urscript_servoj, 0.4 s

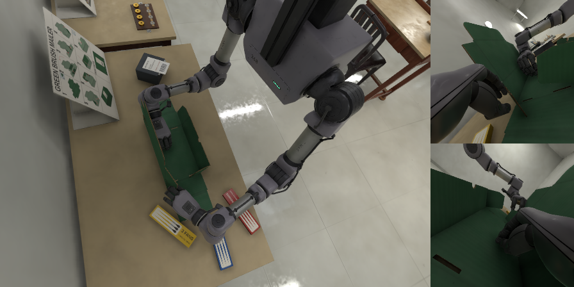R joints 3 1 100 63 -88 -75, 425 -80 794, 8 43 -90, 12 89 43, 0, tips 12 51 120, 21 51 125, 5 54 125, -11 51 122, -29 52 109. L joints 13 13 86 88 -79 -78, 505 126 837, 17 -62 -76, -19 74 -64, 19, tips 15 -30 124, 22 -63 125, 5 -64 125, -12 -65 122, -32 -66 109. Torso joints 454. Base. Camera 585 268 1718, -35 -24 -91, -82 55 17
servoj([0.0552, 0.0193, 1.7516, 1.0921, -1.5445, -1.3093]) # right
rq_move(255) # right
set_thumb([0.012, 0.051, 0.120]) # right
set_index([0.021, 0.051, 0.125]) # right
set_middle([0.005, 0.054, 0.125]) # right
set_ring([-0.011, 0.051, 0.122]) # right
set_little([-0.029, 0.052, 0.109]) # right
servoj([0.2303, 0.2271, 1.5003, 1.5298, -1.3765, -1.3608]) # left
rq_move(204) # left
set_thumb([0.015, -0.030, 0.124]) # left
set_index([0.022, -0.063, 0.125]) # left
set_middle([0.005, -0.064, 0.125]) # left
set_ring([-0.012, -0.065, 0.122]) # left
set_little([-0.032, -0.066, 0.109]) # left
set_torso([0.454])
set_base([0.000, 0.000, 0.0000])

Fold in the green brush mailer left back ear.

servoj([0.0452, 0.0146, 1.7350, 1.0732, -1.5473, -1.3207]) # right
rq_move(254) # right
set_thumb([0.015, 0.055, 0.118]) # right
set_index([0.020, 0.043, 0.123]) # right
set_middle([0.005, 0.048, 0.124]) # right
set_ring([-0.012, 0.051, 0.122]) # right
servoj([0.2042, 0.1106, 1.5597, 1.4315, -1.4338, -1.3342]) # left
rq_move(203) # left
set_index([0.022, -0.065, 0.125]) # left
set_middle([0.005, -0.064, 0.126]) # left
set_ring([-0.013, -0.065, 0.122]) # left
set_little([-0.032, -0.065, 0.109]) # left
set_torso([0.453])
set_base([0.000, 0.000, -0.0001])
